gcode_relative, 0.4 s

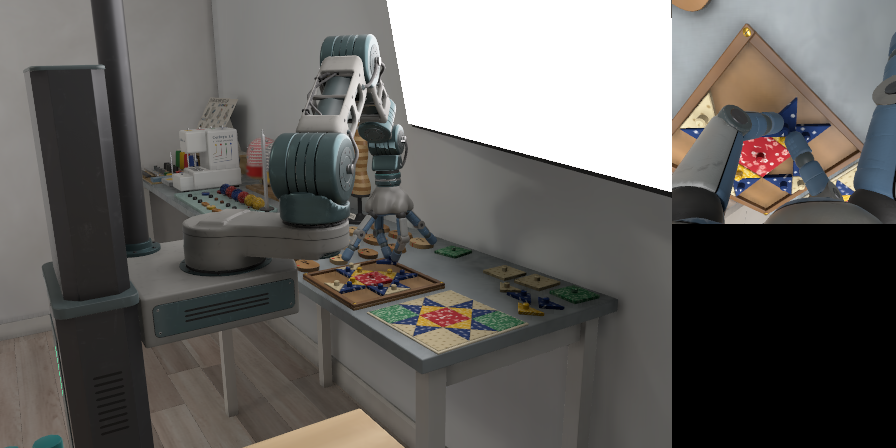R 507 156 55, 0 -7 -100, 1 -100 7, 10, tips 0 -14 157, 120 0 142, 0 15 157, -120 0 141. Base. Camera -245 -963 465, 46 85 -24, 87 -48 -3

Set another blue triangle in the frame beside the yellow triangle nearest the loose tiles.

G91 G1 X0.2 Y-2.3 Z-11.7 A0.7 B0.1 C-0.6 S7.4
